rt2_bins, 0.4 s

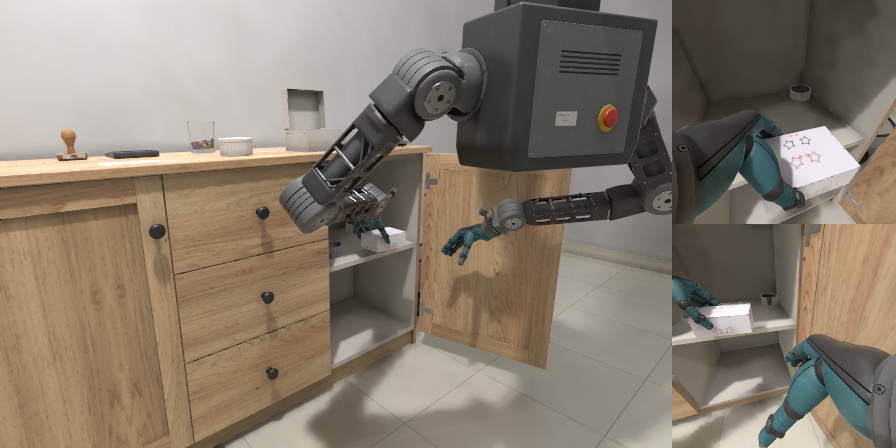R 379 -112 465, 13 54 -83, 98 -22 1, 96, tips 16 -12 123, 21 104 125, 4 106 125, -13 106 122. L 539 77 507, 12 -51 -85, -97 -24 1, 78, tips 16 -1 124, 21 -93 126, 4 -94 125, -13 -94 121. Base. Camera -594 678 875, 90 -36 -24, -37 -93 -1

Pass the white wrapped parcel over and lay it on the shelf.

0 128 128 128 128 128 128 0 128 128 128 128 128 128 128 128 128 128 128 128 190 99 126 127 128 147 89 128 128 128 128 128 128 128 128 128 128 128 128 128 128 128
